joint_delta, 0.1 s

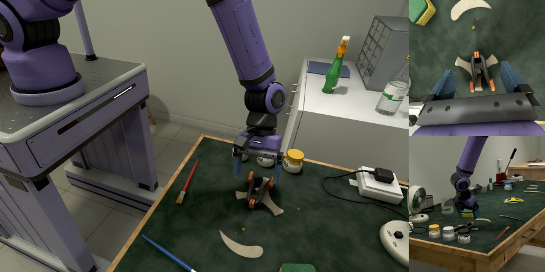R joints -3 56 5 98 -55 35 -31, 877 -74 88, 10 -40 -91, -99 6 -13, 88. Camera 904 -515 505, -29 76 -58, 93 36 1

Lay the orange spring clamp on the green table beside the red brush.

R500505504490515517503505
